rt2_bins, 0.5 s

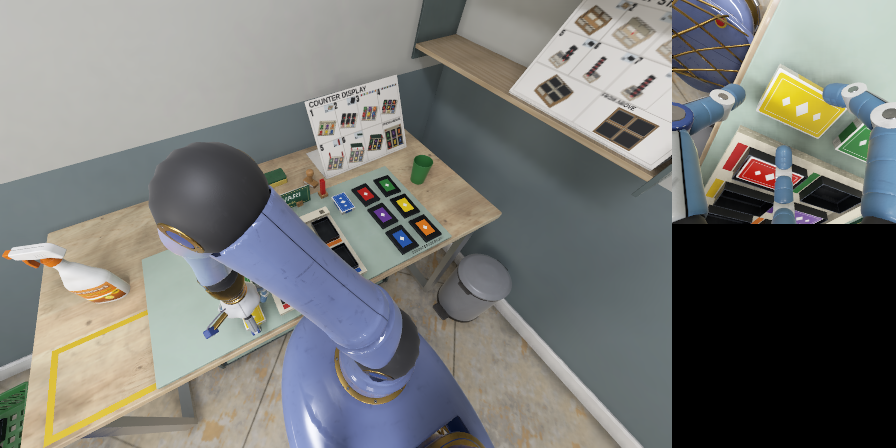R 316 209 59, 0 -1 -100, 100 3 0, 76, tips 0 -46 147, 40 23 147, -40 23 146. Base. Camera 5 117 780, 52 -28 -81, -47 -88 0

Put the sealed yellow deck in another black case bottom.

0 127 130 123 128 128 128 118 128 128 128 128 128 128 128 128 128 128 128 128
